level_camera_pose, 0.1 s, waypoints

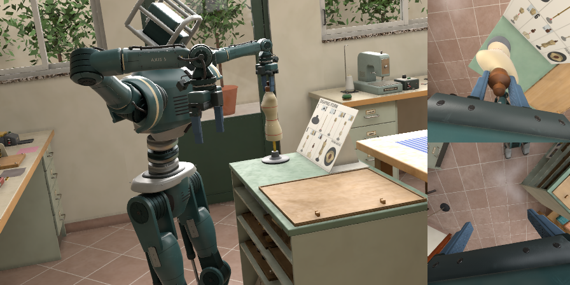R -44 298 1334, 0 100 0, 47 0 88, 110. L 226 353 2414, 0 100 -1, 60 -1 -80, 37. Base. Camera 714, -3 24 97, 99 11 0
R489574583500600500547500588110 L556588853500600499560499420037 B500500500

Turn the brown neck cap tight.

L557589854500600499561499421028
